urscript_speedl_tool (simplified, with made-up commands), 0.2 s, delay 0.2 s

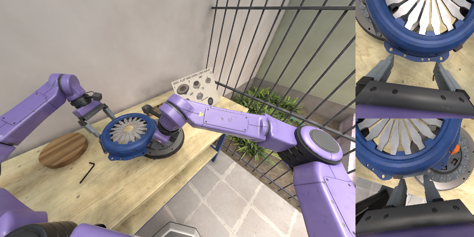R -77 393 284, -35 92 19, 36 -6 93, 40. L -328 397 373, 38 91 -13, -32 0 -95, 94. Base. Camera 1426, 0 68 73, 100 0 0

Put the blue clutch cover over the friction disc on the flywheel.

right: speedl(in_tool([0.000, 0.000, 0.000, 0.00, 0.00, 0.00]), a=5)
right: rq_move(146)
left: speedl(in_tool([0.000, 0.000, 0.000, 0.00, 0.00, 0.00]), a=5)
left: rq_move(1)
set_base([0.045, 0.000, 0.00])
